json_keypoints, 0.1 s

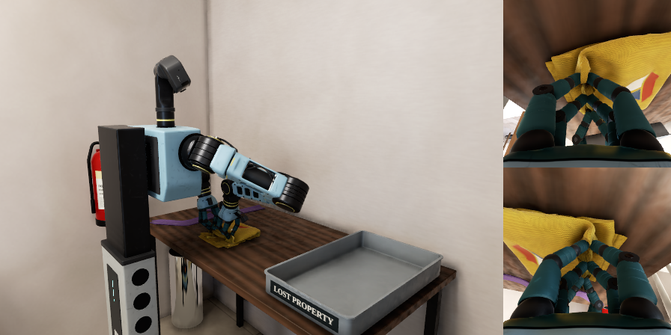R 282 -34 49, 9 31 -95, -98 -14 -14, 0, tips 19 -5 132, 19 11 132, -19 6 133, -19 -5 133. L 281 67 47, 9 -31 -95, 98 -14 14, 0, tips 19 4 132, 19 -13 131, -19 -5 132, -19 6 132. Base. Camera -483 -1104 562, 63 75 -18, 77 -64 0
{"right": {"points": [270.6, -71.1, 162.4, 291.5, -33.0, 50.1, 271.9, -35.9, 47.3], "thumb": [19.0, -4.9, 132.0], "index": [18.6, 11.3, 131.9], "middle": [-18.6, 5.6, 133.4], "ring": [-18.6, -5.3, 133.2]}, "left": {"points": [270.0, 103.8, 160.5, 291.0, 65.6, 48.2, 271.0, 68.4, 45.4], "thumb": [19.0, 4.0, 131.8], "index": [18.6, -12.6, 131.3], "middle": [-18.6, -5.5, 132.2], "ring": [-18.6, 5.7, 132.2]}, "base": [0.0, 0.0, 0.000]}

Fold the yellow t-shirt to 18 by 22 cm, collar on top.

{"right": {"points": [267.2, -71.1, 161.1, 290.9, -32.5, 49.2, 264.1, -36.2, 45.5], "thumb": [19.0, -16.9, 131.0], "index": [18.6, 16.2, 130.9], "middle": [-18.6, 15.6, 131.3], "ring": [-18.6, -15.3, 131.2]}, "left": {"points": [267.5, 103.4, 160.2, 291.4, 65.1, 48.2, 264.1, 68.7, 44.6], "thumb": [19.0, 16.0, 130.8], "index": [18.6, -16.6, 130.3], "middle": [-18.6, -15.4, 130.2], "ring": [-18.6, 15.7, 130.2]}, "base": [0.0, -0.1, 0.000]}
